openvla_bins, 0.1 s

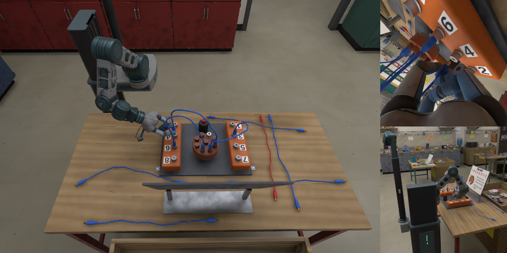R -90 14 1081, 84 33 44, -3 -77 64, 10, tips 0 -16 159, -15 0 130, 0 13 156, 23 0 97. Base. Camera 990, 0 -62 -78

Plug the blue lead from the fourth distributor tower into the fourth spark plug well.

128 128 128 128 128 128 0 128 128 128 128 128 128 128 128 128 128 128 128 128 128 128
